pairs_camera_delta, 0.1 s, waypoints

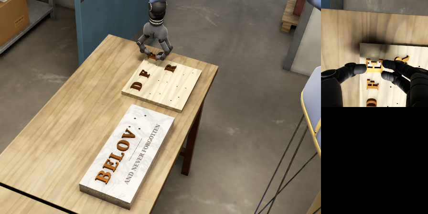R -33 -240 1904, -8 73 68, 93 30 -21, 35, tips 0 -30 159, 15 28 160, -15 28 160. Base. Camera 1182, 8 -72 -69

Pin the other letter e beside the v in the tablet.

position x=+2 y=-1 z=-28 rotation rx=+0.1 ry=-0.7 rz=-0.4 grip=-14 thumb thumb_x=+0 thumb_y=+8 thumb_z=-4 index index_x=+0 index_y=-7 index_z=-3 middle middle_x=+0 middle_y=-7 middle_z=-3 | base forward=+0 left=+0 turn_left=+0.0
